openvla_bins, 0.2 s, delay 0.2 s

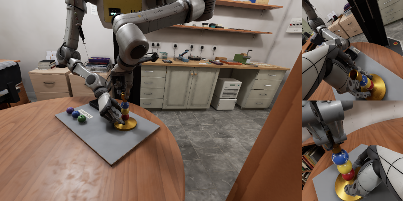R -124 82 623, 71 66 27, -8 45 -89, 27, tips 14 20 134, 17 80 136, 7 47 78, -11 44 70. L -112 -25 571, -5 90 43, 58 38 -72, 21, tips 15 -30 134, 26 -69 135, 7 -67 134, -11 -46 61. Base. Camera 392, 6 -90 -43

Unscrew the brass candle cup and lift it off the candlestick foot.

128 128 128 128 128 128 62 128 128 128 128 128 128 128 128 128 128 128 128 128 129 127 132 71 101 17 128 128 128 128 128 128 128 128 128 128 128 128 128 128 128
